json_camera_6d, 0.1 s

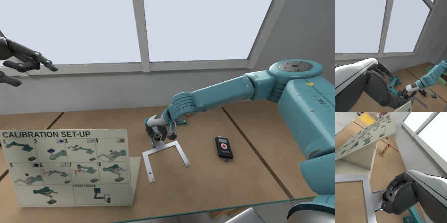R -45 110 495, 2 77 64, -87 -30 38, 35, tips 15 22 124, 24 72 125, 6 72 125. L -306 -89 255, 80 53 26, -17 64 -75, 43, tips 15 -7 124, 15 -87 126, 6 -43 74. Base. Head -20 40. Camera 547, 0 -77 -64
{"right": {"position": [-0.045, 0.110, 0.495], "rotation": [-0.486, 0.567, -0.665, -0.874, -0.302, 0.381], "gripper": 0.035, "thumb": [0.015, 0.022, 0.124], "index": [0.024, 0.072, 0.125], "middle": [0.006, 0.072, 0.125]}, "left": {"position": [-0.306, -0.089, 0.255], "rotation": [0.568, -0.559, -0.604, -0.173, 0.636, -0.752], "gripper": 0.043, "thumb": [0.015, -0.007, 0.124], "index": [0.015, -0.087, 0.126], "middle": [0.006, -0.043, 0.074]}, "base": [0.000, 0.000, 0.000], "head": [-0.349, 0.700]}

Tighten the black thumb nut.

{"right": {"position": [-0.045, 0.109, 0.495], "rotation": [-0.190, 0.634, -0.750, -0.982, -0.117, 0.149], "gripper": 0.035, "thumb": [0.015, 0.022, 0.124], "index": [0.024, 0.072, 0.125], "middle": [0.006, 0.072, 0.125]}, "left": {"position": [-0.306, -0.089, 0.255], "rotation": [0.567, -0.559, -0.604, -0.174, 0.636, -0.752], "gripper": 0.043, "thumb": [0.015, -0.007, 0.124], "index": [0.015, -0.087, 0.126], "middle": [0.006, -0.043, 0.073]}, "base": [0.000, 0.000, 0.000], "head": [-0.348, 0.700]}
